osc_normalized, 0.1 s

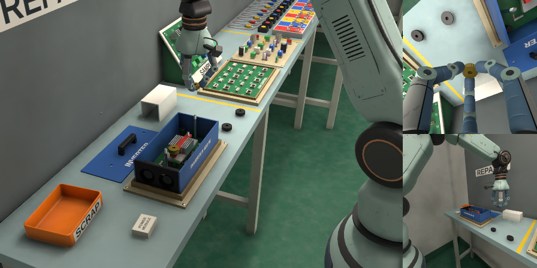R 448 -208 125, -1 1 -100, 87 50 -1, 19, tips 0 -18 146, 16 9 146, -15 8 146. Base. Camera 48 700 613, 33 -77 -54, -92 -39 0

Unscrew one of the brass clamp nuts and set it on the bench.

[0.041, -0.132, -0.008, 0.000, 0.000, 0.000, 0.93, 0.000, 0.000, 0.000, -0.006, -0.003, -0.003, 0.007, -0.006, -0.003, 0.000, 0.000, 0.000]
